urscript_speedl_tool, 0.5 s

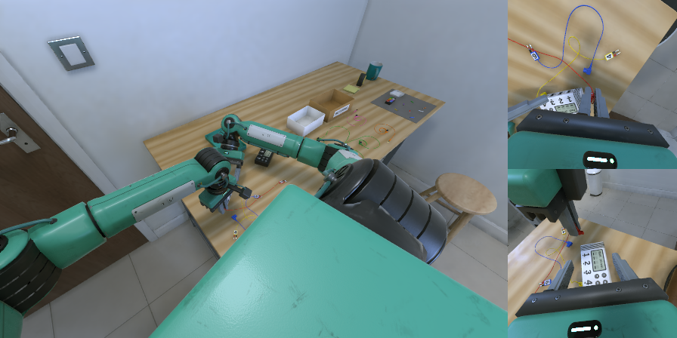R -110 584 446, -18 63 -76, -97 0 23, 76. L -99 585 345, 1 100 0, -59 1 -81, 7. Camera 642, 0 75 66, 100 0 0

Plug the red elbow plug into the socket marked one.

speedl(in_tool([-0.004, 0.001, 0.007, 0.00, -0.01, 0.00]), a=5) # right
rq_move(79) # right
speedl(in_tool([0.000, 0.000, 0.000, 0.00, 0.00, 0.00]), a=5) # left
rq_move(254) # left
